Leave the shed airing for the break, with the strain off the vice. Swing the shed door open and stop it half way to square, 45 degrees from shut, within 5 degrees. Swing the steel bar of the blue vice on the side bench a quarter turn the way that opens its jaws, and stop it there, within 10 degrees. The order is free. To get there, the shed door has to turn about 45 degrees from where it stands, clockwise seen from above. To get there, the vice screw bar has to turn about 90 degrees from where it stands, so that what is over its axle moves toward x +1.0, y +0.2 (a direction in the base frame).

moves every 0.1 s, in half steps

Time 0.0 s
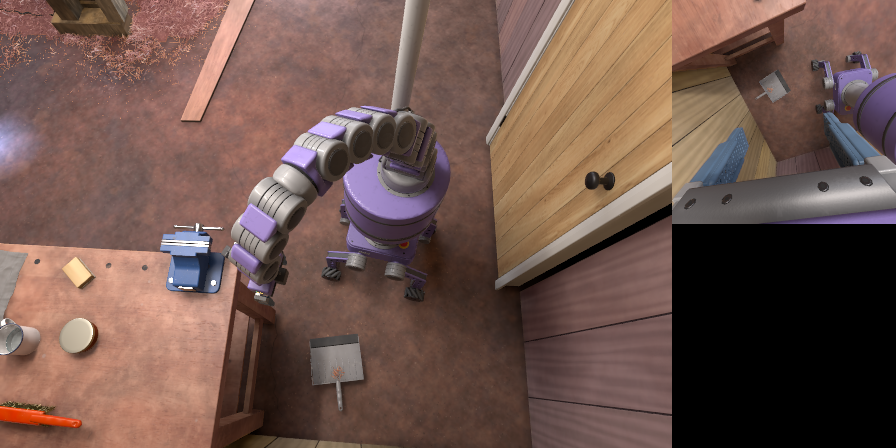C570 R449758306500600501524499597094e483679352

R502496502
R502496502 E491500
E468500
E435500
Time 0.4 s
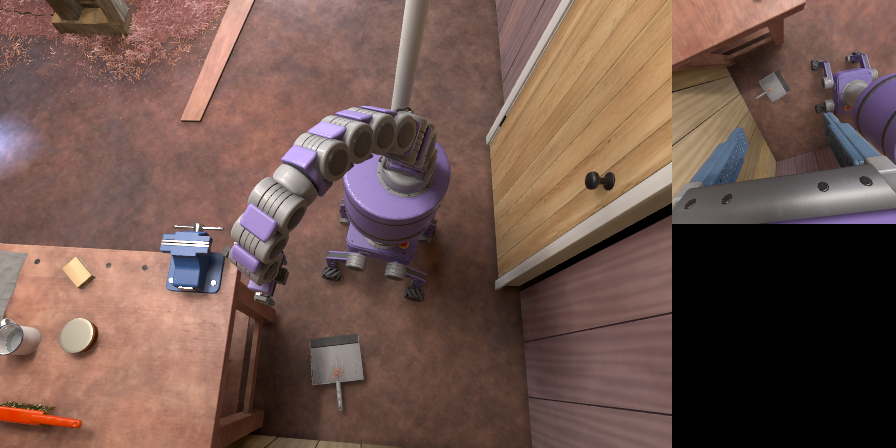C570 R449758306500600501524499597094e483679352

E402500
E377500
E363500
E363500
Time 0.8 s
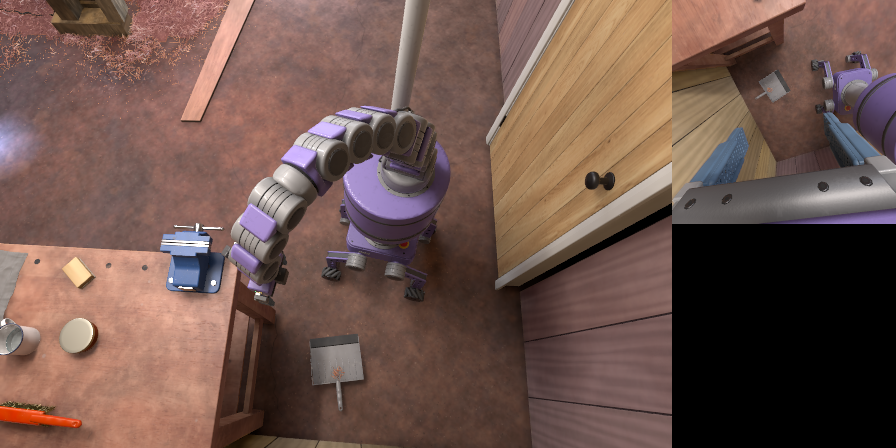C570 R449758306500600501524499597094e483679352

E376500
E402500
E438500
hold
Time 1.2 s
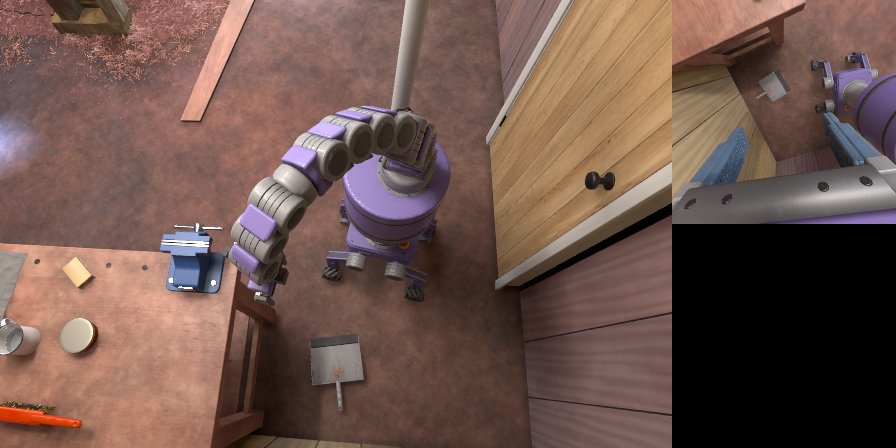C570 R449758306500600501524499597094e483679352

hold
hold
hold
hold
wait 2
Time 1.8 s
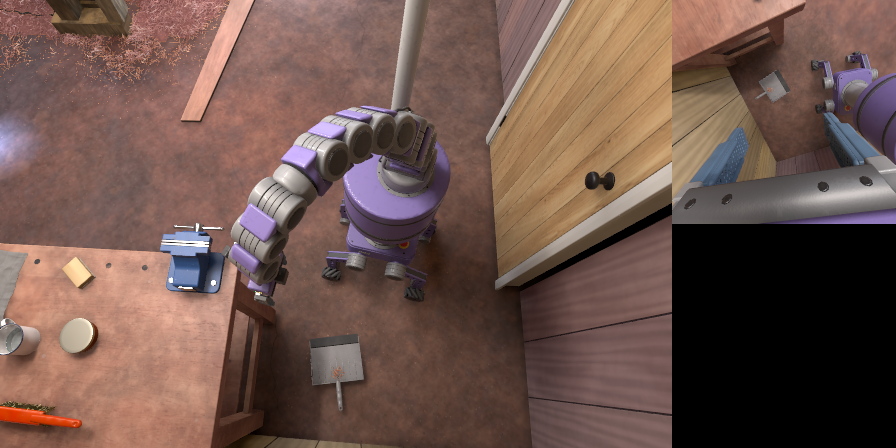C570 R449758306500600501524499597094e483679352

B497501498
B490504493
B481508487
B472513482
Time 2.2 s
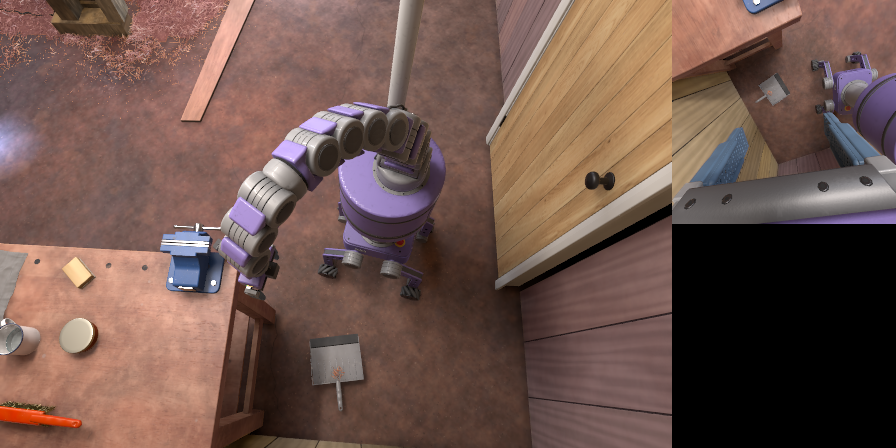C570 R442758312500600501526499596094e478679356

B464516477
B457519472
B451522468
B446524464
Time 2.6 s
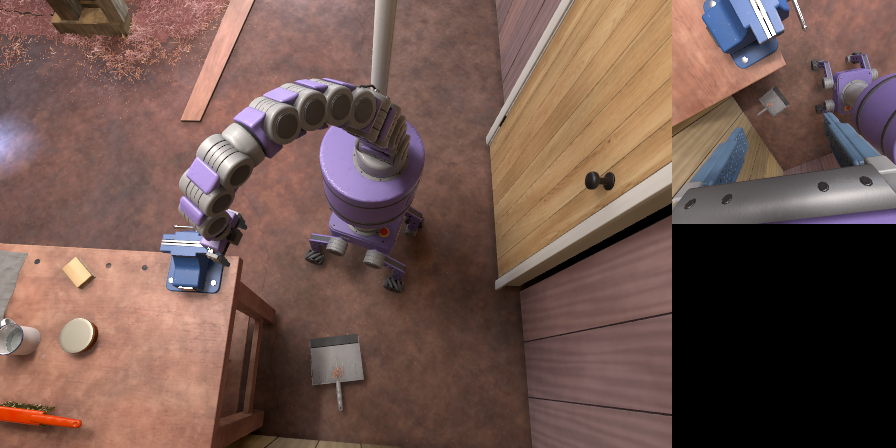C570 R417758334500600501535499594094e459679374

B443526462
B439527460
B438528458
B438528458
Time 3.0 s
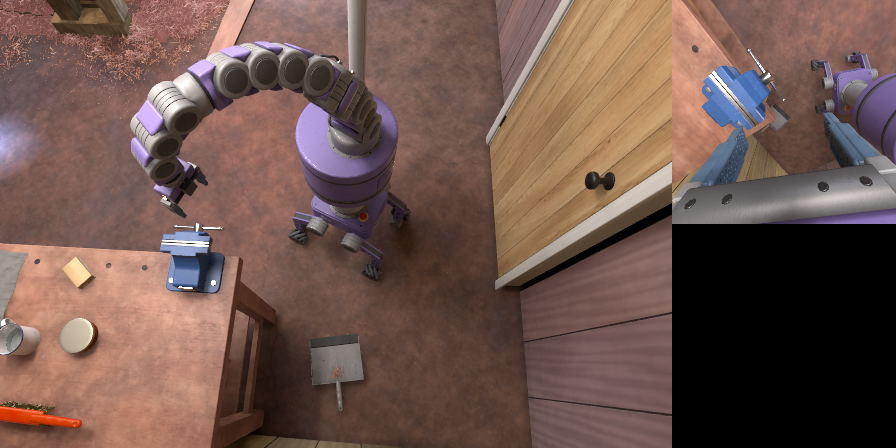C570 R386758368501600501546499589094e433679401

B438528459
B440528460
B444526462
B447524465
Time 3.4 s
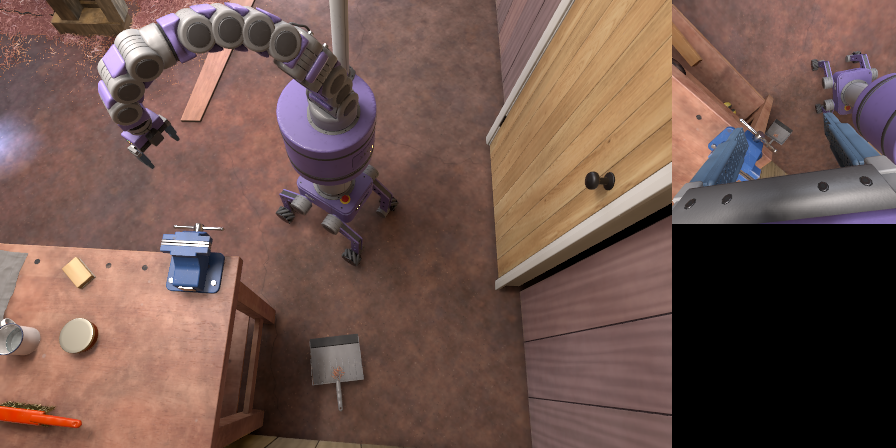C570 R361758404501600501556499583094e411679432

B452521469
B459518473
B467514477
B475511483
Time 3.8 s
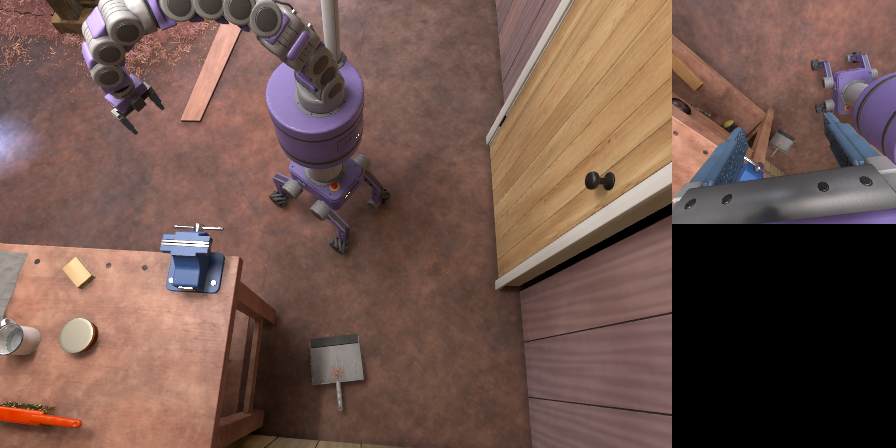C570 R348758427501600500562499578094e398679454

R501498496 B483507489
B491504494
hold
hold
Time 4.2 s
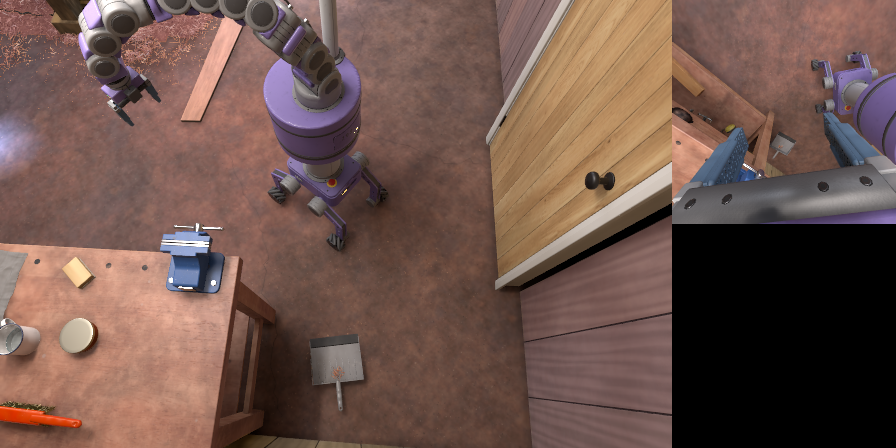C570 R344758434501600501564499577094e394680460

hold
hold
hold
R504496499500500500460
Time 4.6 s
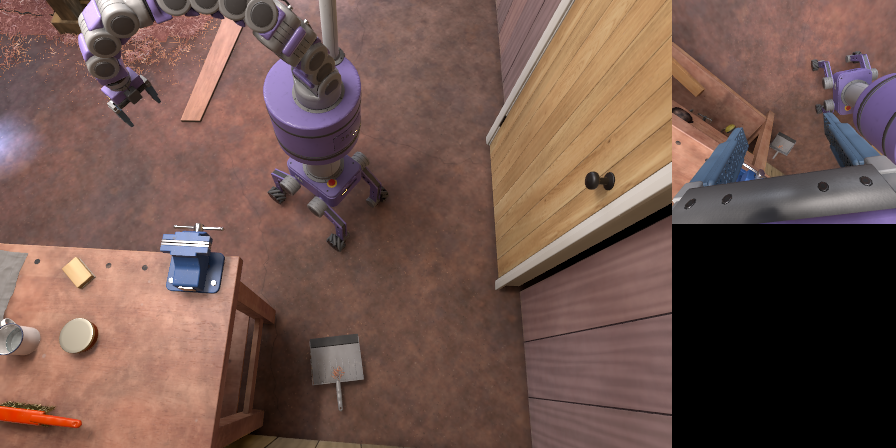C570 R344758433501600501564499577094e394680460

R499502491502500501460
R493508477502500501460
R487518456503500503463
R481528437505500504500
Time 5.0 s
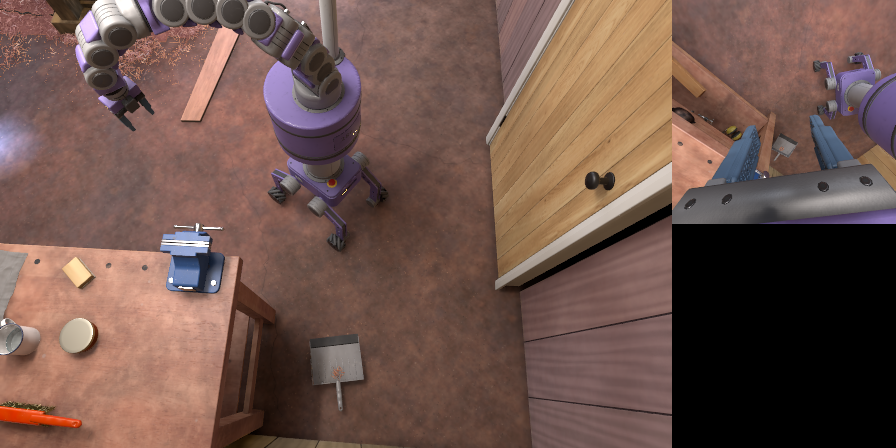C570 R341761427500600503564498577058e393682454

R475536422507498504500
R472542413507494504500
R472544411505492504500
R475544416503490505500
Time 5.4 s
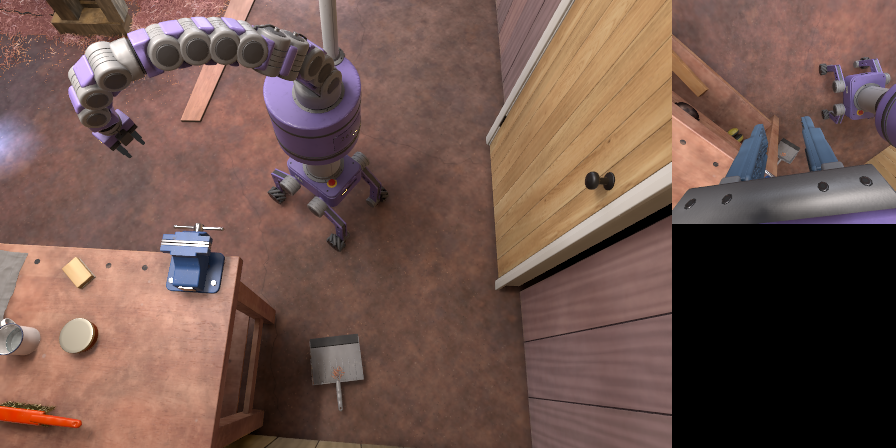C570 R335771407497600508560496580044e387693434

R480544420501486504500
R486542422497480501500
R494542422496476499500
R500538424494474498500
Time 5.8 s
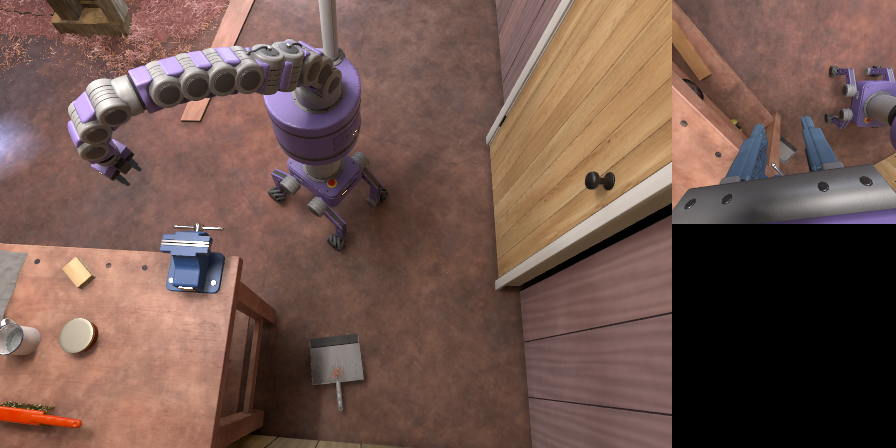C570 R332781390497600506548496588044e384706418

R512536430494472498500
R526530435492470498500
R542524442493470496500
R554520444492468498500
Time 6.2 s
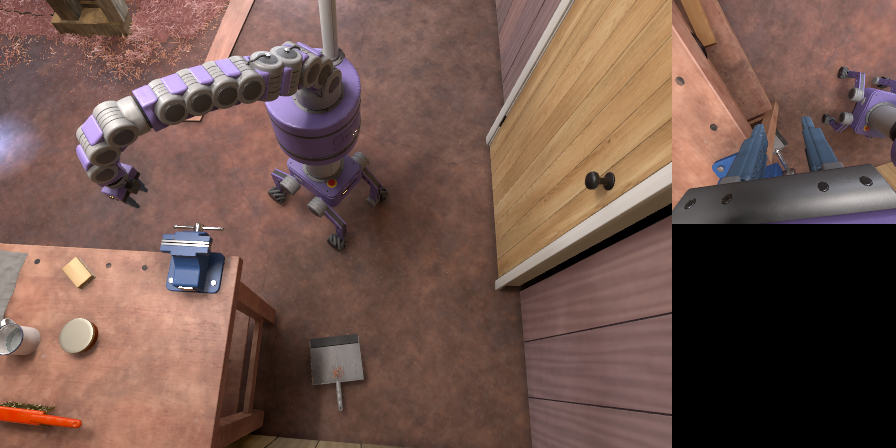C570 R338788376499600501527500596044e385712410

R564522447490470499500
R571524452490474499500
R569526457490480499500
R562526466491486501500
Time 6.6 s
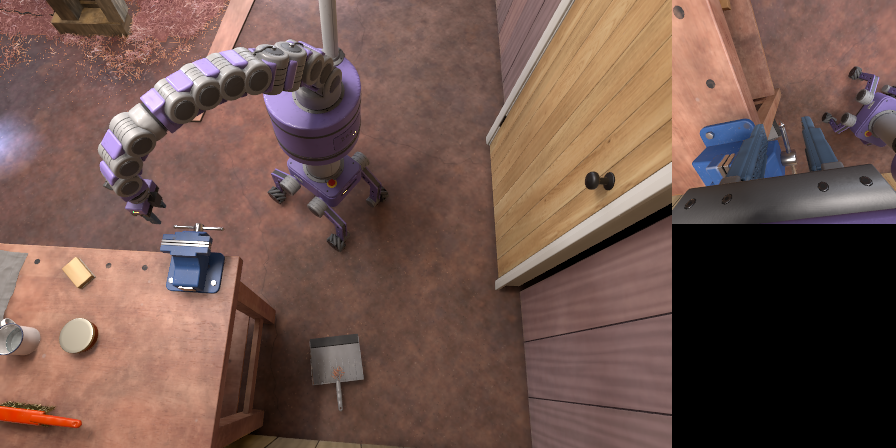C570 R351794366500600495510506599044e392709408

R545522477493490502500
R527510488
R512504496498498499500
hold
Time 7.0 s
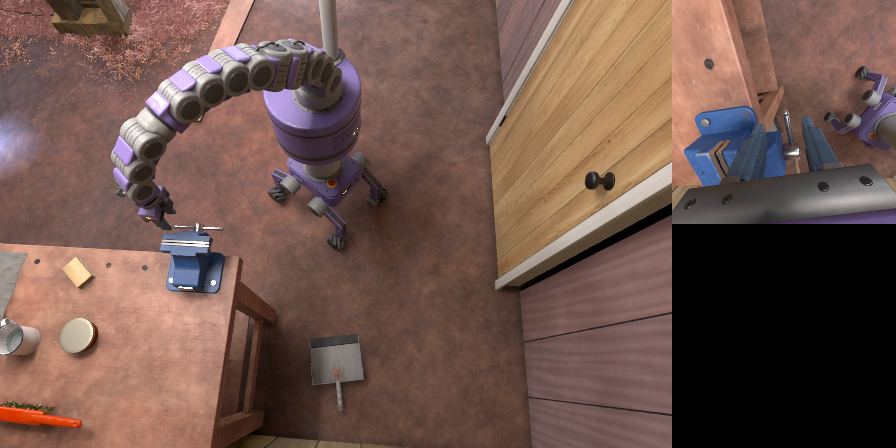C570 R358798363499600491505509600044e396708408

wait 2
R501496503
hold
R501494503
R501494503
hold
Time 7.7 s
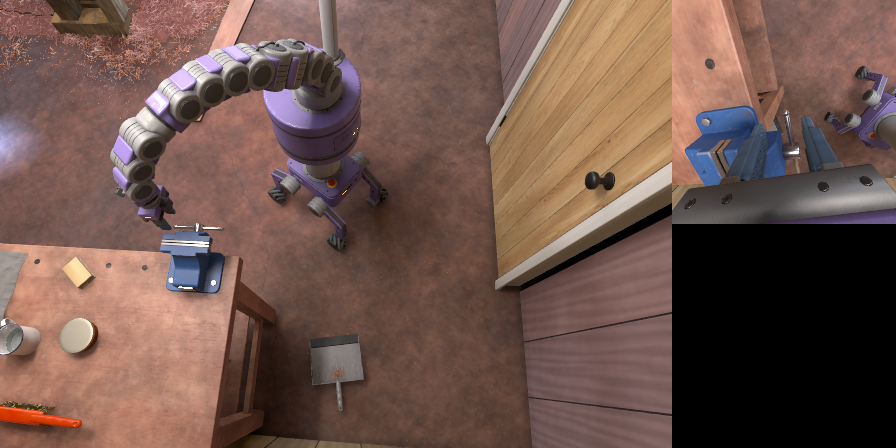C570 R358797363499600491505509599044e396708408

R501496503
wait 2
R502508501500500500486
R504520501
R504536499
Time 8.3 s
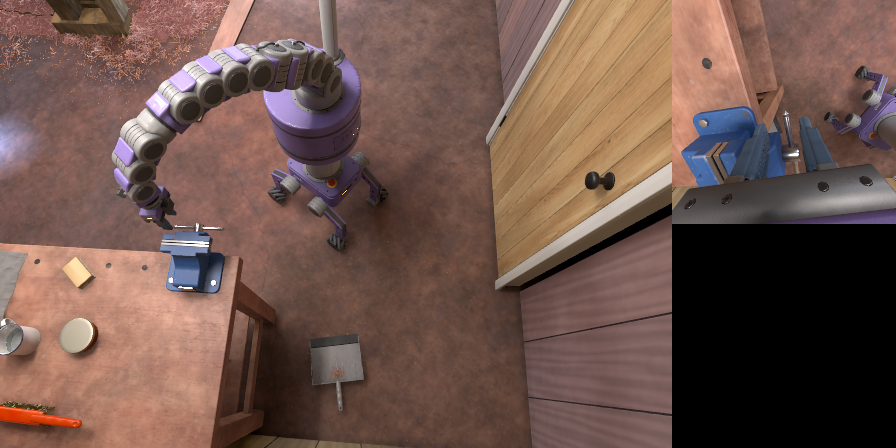C570 R358800363500600492505508600034e395709407

R503548499498500499492
R503554497
R504550499
R504538499
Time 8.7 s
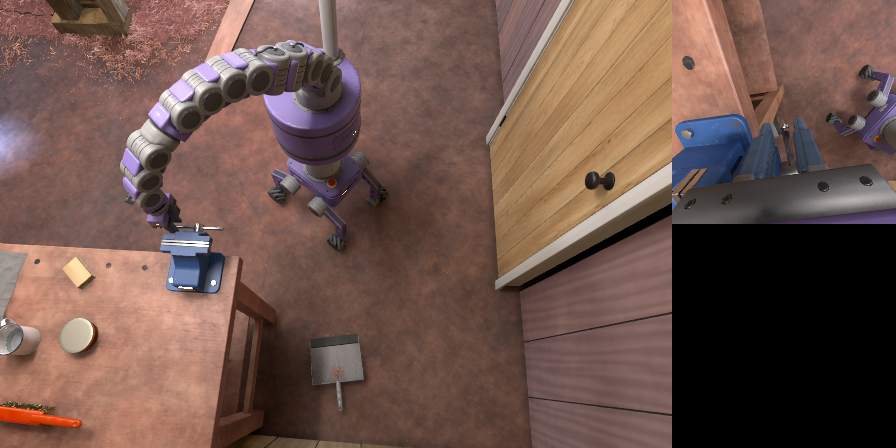C570 R358811362500600491505509599026e394716406

R503524499
R502510501
hold
R501496503499500502474
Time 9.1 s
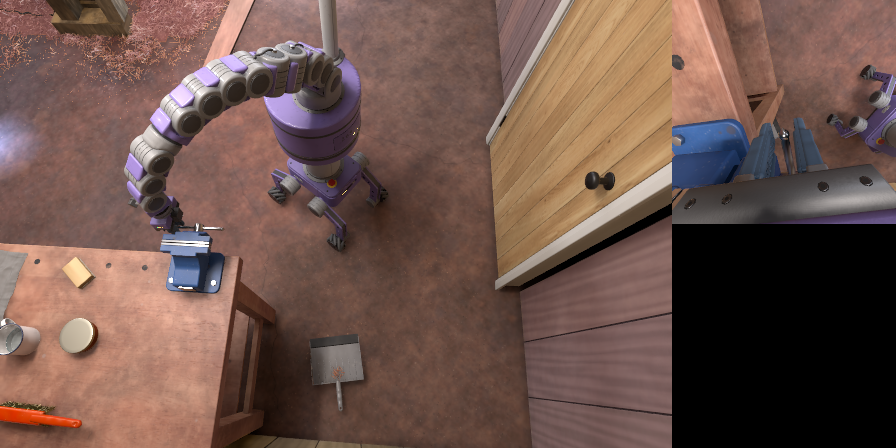C570 R358814362500600491505509599026e393718405

hold
hold
hold
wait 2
R500494500
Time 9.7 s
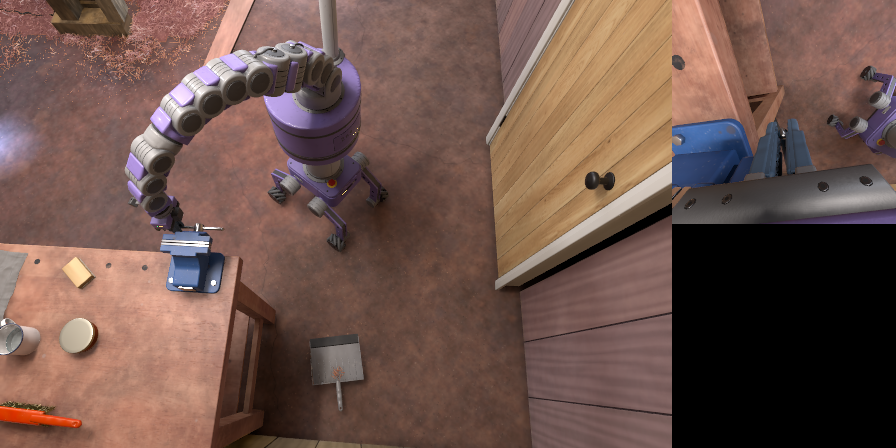C570 R358814362499600491505509599012e393718405

R502490501
R502482501
R504474501
R506466500
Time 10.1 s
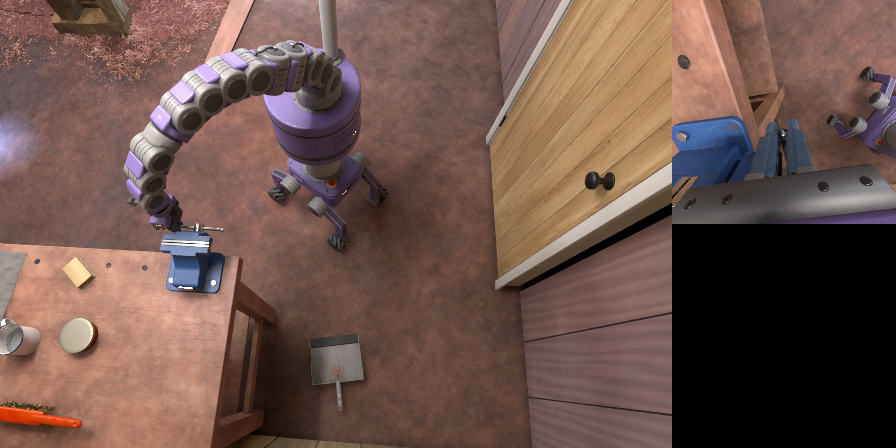C570 R359811362499600491505509599012e394716405

R510462501
R516458501
R521456501501502498500
R527456500
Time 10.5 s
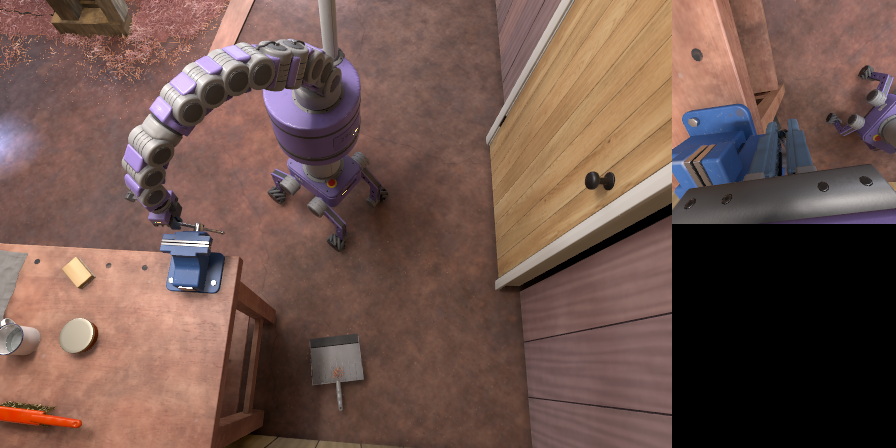C570 R362804362499600490504510599012e397710407

R532462500
R534466500
R538470500
R542476499
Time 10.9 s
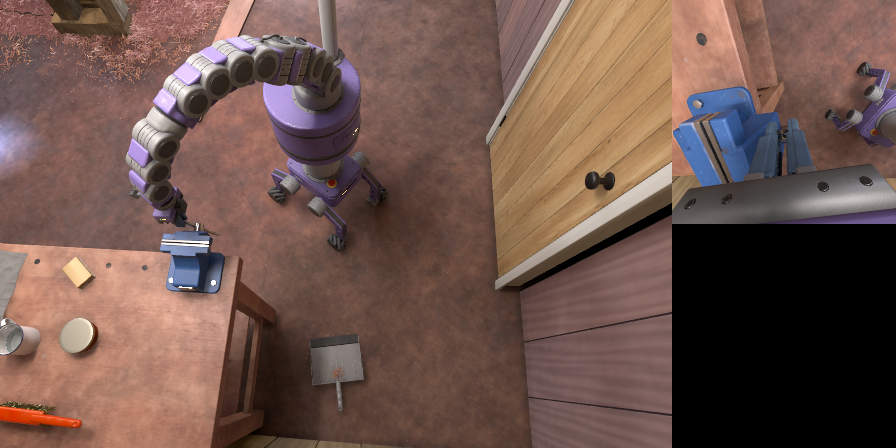C570 R368798361498600491504509599013e401704409

R542480499
R540486500
R536490499
R530494499
